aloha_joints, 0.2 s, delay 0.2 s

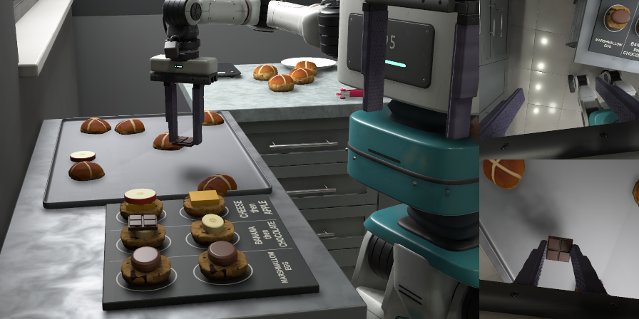R joints 81 96 -74 125 94 -95 -12, 308 -421 65, 0 0 -100, 67 -75 0, 43. L joints 134 60 -95 110 123 -112 56, 345 283 272, 0 0 -100, 0 -100 0, 128. Torso joints 365. Base. Camera 891 872 465, -46 -84 -30, -88 48 0
[2.334, 1.045, -1.664, 1.917, 2.148, -1.959, 0.970, 1.00, 1.415, 1.674, -1.298, 2.187, 1.649, -1.656, -0.211, 0.34, 0.365, 0.000, 0.000, 0.000]

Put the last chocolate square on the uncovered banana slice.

[2.333, 1.045, -1.665, 1.916, 2.147, -1.959, 0.969, 1.00, 1.417, 1.540, -1.264, 2.216, 1.658, -1.694, -0.103, 0.33, 0.365, 0.000, 0.000, 0.000]
